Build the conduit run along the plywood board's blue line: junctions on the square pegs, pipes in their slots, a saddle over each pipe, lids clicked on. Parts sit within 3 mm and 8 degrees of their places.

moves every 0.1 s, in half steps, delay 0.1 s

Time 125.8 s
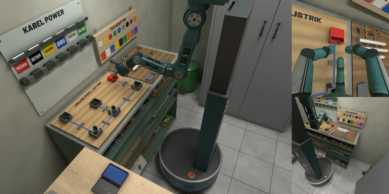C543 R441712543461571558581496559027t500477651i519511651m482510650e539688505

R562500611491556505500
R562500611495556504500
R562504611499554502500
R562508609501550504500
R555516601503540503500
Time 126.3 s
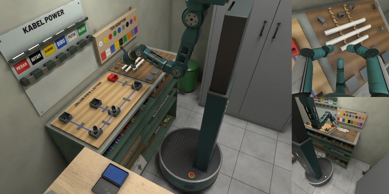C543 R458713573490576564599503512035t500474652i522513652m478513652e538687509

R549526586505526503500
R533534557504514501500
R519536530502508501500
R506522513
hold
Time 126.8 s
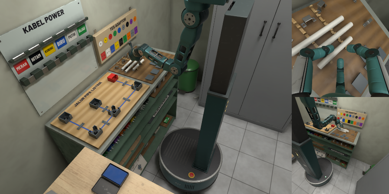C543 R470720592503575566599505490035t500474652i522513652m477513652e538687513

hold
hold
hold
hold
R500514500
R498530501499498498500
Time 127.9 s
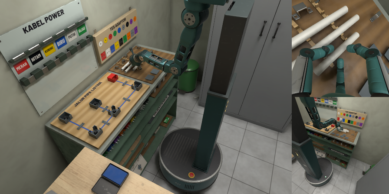C543 R470732593503575566599505490035t500474652i522513652m477513652e538687513

R500506500
hold
hold
Rt500506501m504498501
Rm509495497
Rt500507500
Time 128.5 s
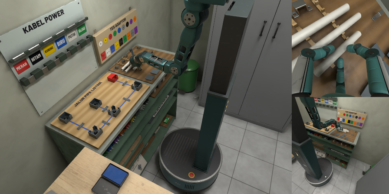C543 R470733593503575566599505490032t500477653i522513652m479512653e538687513

Rm508495496
Rt500505499m508495496
Rt500507498m508495496
Rt500509497
Rt500510495
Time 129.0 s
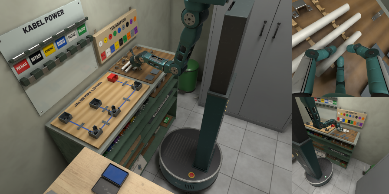C543 R470733593503575566599505490025t500481654i522513652m485508650e538687513

Rt500511494
Rt500511494
hold
hold
R501480498498498501500
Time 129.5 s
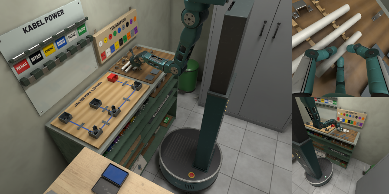C543 R469733593503575566599505490024t500482652i522513652m484509651e538687513

R500456492497494497500
R491436469496480487500
R482432443494464477500
R470446415493446469500
R463466396496432464500
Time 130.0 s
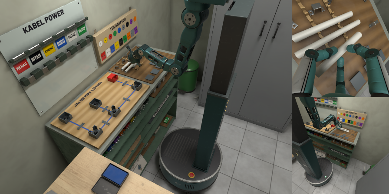C543 R467720584499577564599493509024t500483651i522513652m484509651e538687512

R458484385499424465500
R457492381500422469500
R457498381501422473500
R457502381502420477500
R454504380501418481500
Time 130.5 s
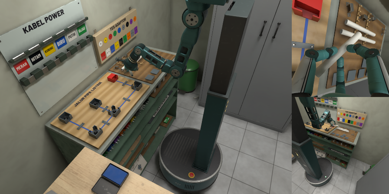C543 R456717553479579557565468569024t500483651i522513652m484509651e537687509

R455504377501418483500
R457502375501418487500
R459502374499418490500
R461500374500418494500
R463500373499418498500
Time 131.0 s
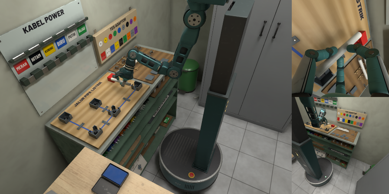C543 R444718520454582533497461592024t500483651i522513652m484509651e532686506

R467498372498418501500
R469496374496420501500
R470494376495420504500
R470494376493420506500
R467494374494418508500
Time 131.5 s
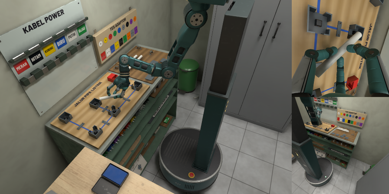C543 R435717485443582492436462566024t500483651i522513652m484510651e521683502

R466496379494418508500
R467502389493424506500
R471510404496432501500
R484522434499452498500
R494530462501472498500
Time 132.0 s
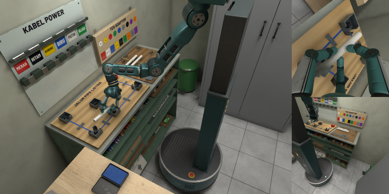C543 R428718455459578453409460513024t500483651i522513652m484510651e502672495

R500522485
hold
R501500502
hold
hold
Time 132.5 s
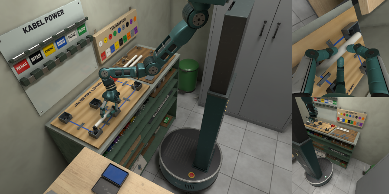C543 R428721452463579451408461506024t500484651i522513652m484509651e498668492

R499502502500496500500
R499504502501494502500
R499506502
R500508500
R502510499
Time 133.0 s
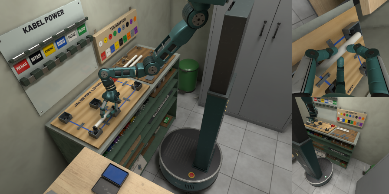C543 R427722452464579450408460503024t500484651i522513652m484509651e497668492

R500512500
R500512500
R500510500
R502512501
R501512502
